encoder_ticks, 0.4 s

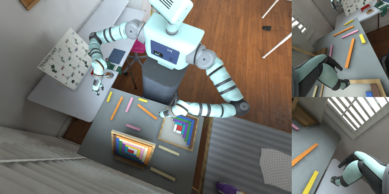R joints 33 67 -24 126 74 -95 81, 469 -280 132, -1 0 -100, 100 0 -1, 18, tips 12 18 105, 12 61 106, 6 36 62. L joints 50 72 -53 129 89 -70 43, 380 176 89, -20 6 -98, -68 71 18, 18, tips 13 -18 104, 13 -61 105, 6 -37 62. Torso joints 242. Base. Camera 657 194 940, -35 -21 -91, -50 86 0
2419,2810,1773,3476,2894,962,2971,18,12,18,105,12,61,106,6,36,62,2615,2865,1440,3517,3061,1247,2539,18,13,-18,104,13,-61,105,6,-37,62,242,0,0,2048

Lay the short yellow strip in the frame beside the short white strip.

2418,2810,1773,3476,2893,963,2970,18,12,17,105,12,61,106,6,36,62,2622,2665,1369,3613,2788,1014,3200,19,12,-18,104,13,-61,105,6,-37,62,242,0,0,2048
